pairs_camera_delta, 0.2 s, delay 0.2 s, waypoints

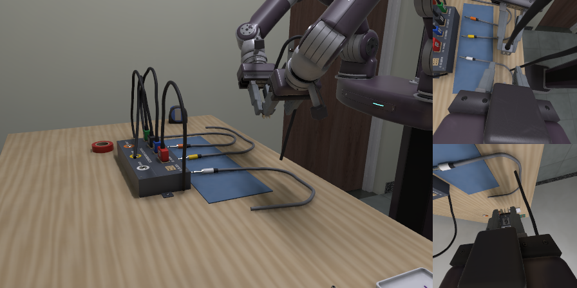R 121 -89 925, 15 91 -39, 97 -5 25, 24. L 142 -83 851, -20 41 89, 97 -6 24, 42. Camera 366, 1 -95 -31

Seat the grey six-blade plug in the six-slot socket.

R: position x=+4 y=+5 z=-5 rotation rx=-0.5 ry=+1.8 rz=-1.4 grip=-24 | L: position x=+0 y=+0 z=+0 rotation rx=+0.0 ry=-0.1 rz=+0.0
